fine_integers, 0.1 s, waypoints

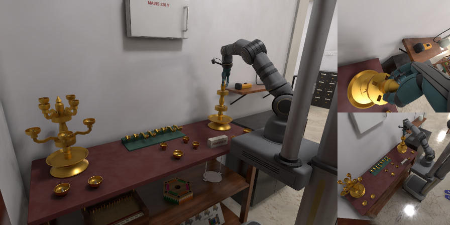R 528 -127 292, -13 29 -95, 40 -86 -32, 24, tips 11 21 104, 22 58 105, 2 56 105. Base. Camera -350 845 523, 80 -51 -32, -53 -85 1
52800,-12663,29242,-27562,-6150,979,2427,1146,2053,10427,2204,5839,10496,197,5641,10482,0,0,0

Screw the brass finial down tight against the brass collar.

52908,-12738,29254,-27450,-6311,957,999,1850,5752,8727,1759,3680,9710,409,3954,9784,5,-78,0
